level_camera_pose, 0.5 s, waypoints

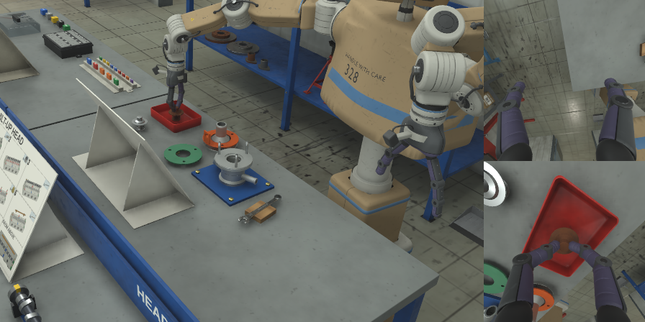R -178 904 1773, 0 100 0, 37 0 93, 12, tips 0 -15 145, 0 14 146. L 349 578 853, 0 100 0, -50 0 87, 126, tips 0 75 146, 0 -74 147. Base. Camera 961, 3 53 85, 100 -6 0
R456726693500600500537500593012t500500500i500500500 L587645463500600500450500587126t500500500i500500500 B500500500

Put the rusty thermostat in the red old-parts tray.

R456726693500600500538500593019t500495500i500505500 B500501500
